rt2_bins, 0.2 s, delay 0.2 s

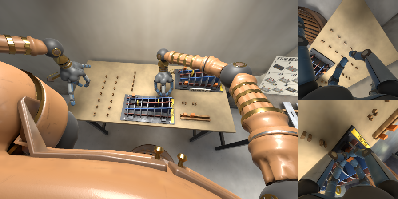R 577 53 83, -44 -22 -87, -87 -12 47, 11, tips 0 -8 177, 17 0 177, 0 23 178, -17 -1 177. L 408 570 216, 0 0 -100, -21 98 0, 13, tips 0 17 179, 146 0 158, 0 -16 178, -146 0 157. Base. Head 17 62. Camera 99 24 866, 45 14 -88, 29 -96 0

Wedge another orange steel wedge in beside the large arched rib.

0 128 125 126 138 128 126 255 128 128 129 128 128 128 128 128 128 128 129 127 128 128 128 128 128 128 238 128 128 128 128 128 128 128 128 128 128 128 128 128 128 128 128 128
